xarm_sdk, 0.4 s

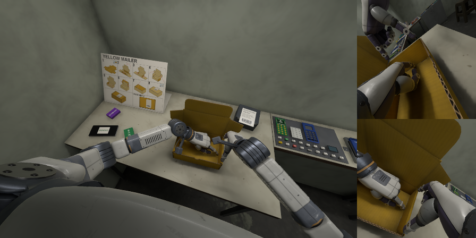R 456 -86 958, 0 13 -99, 100 2 0, 71, tips 15 -12 123, 16 104 124, 6 44 74, -10 40 66, -22 39 59. L 461 -6 854, 3 -21 -98, -16 96 -22, 0, tips 32 -78 94, 29 -115 120, 5 -40 64, -10 -38 59, -22 -37 54. Head 18 52. Camera 121 23 1533, 58 19 -79, 31 -95 0
right.set_servo_cartesian([456.4, -86.3, 957.7, -179.9, -7.7, 91.2])
right.set_gripper_position(631)
right.move_thumb(15.5, -12.3, 123.0)
right.move_index(15.6, 104.2, 124.3)
right.move_middle(6.5, 43.8, 74.1)
right.move_ring(-9.9, 40.5, 66.0)
right.move_little(-21.7, 39.2, 59.4)
left.set_servo_cartesian([461.4, -5.9, 853.9, -167.4, -0.1, -170.7])
left.set_gripper_position(0)
left.move_thumb(32.4, -78.2, 94.1)
left.move_index(28.6, -114.8, 119.7)
left.move_middle(5.3, -40.4, 63.9)
left.move_ring(-10.0, -37.8, 58.6)
left.move_little(-22.2, -37.1, 54.1)
head.move(18.1, 52.1)

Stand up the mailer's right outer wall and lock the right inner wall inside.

right.set_servo_cartesian([457.0, -79.8, 958.6, -179.8, -4.0, 91.3])
right.set_gripper_position(633)
right.move_thumb(15.8, -12.3, 123.2)
right.move_index(14.7, 106.0, 123.7)
right.move_middle(6.5, 43.7, 74.0)
right.move_ring(-10.0, 40.8, 66.2)
right.move_little(-20.6, 39.1, 59.0)
left.set_servo_cartesian([460.7, -4.6, 850.9, -168.1, -0.1, -170.8])
left.set_gripper_position(3)
left.move_thumb(32.3, -78.3, 94.0)
left.move_index(29.5, -108.5, 122.1)
left.move_middle(5.3, -40.0, 64.3)
left.move_ring(-10.1, -38.0, 58.2)
left.move_little(-22.0, -37.2, 54.0)
